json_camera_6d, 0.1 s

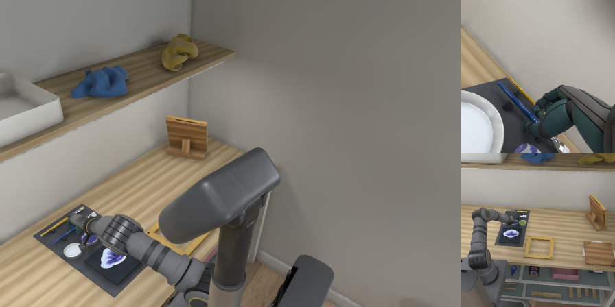R -598 285 1264, -51 51 70, -67 -74 4, 22, tips 13 22 105, 17 56 105, 4 57 105. Base. Camera 1049, 10 -81 -58
{"arm": {"position": [-0.598, 0.285, 1.264], "rotation": [-0.537, 0.445, -0.716, -0.672, -0.739, 0.045], "gripper": 0.022, "thumb": [0.013, 0.022, 0.105], "index": [0.017, 0.056, 0.105], "middle": [0.004, 0.057, 0.105]}, "base": [0.000, 0.000, 0.000]}

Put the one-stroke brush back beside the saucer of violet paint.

{"arm": {"position": [-0.598, 0.285, 1.264], "rotation": [-0.537, 0.446, -0.716, -0.672, -0.739, 0.044], "gripper": 0.016, "thumb": [0.013, 0.028, 0.105], "index": [0.017, 0.050, 0.105], "middle": [0.004, 0.051, 0.105]}, "base": [0.000, 0.000, 0.000]}
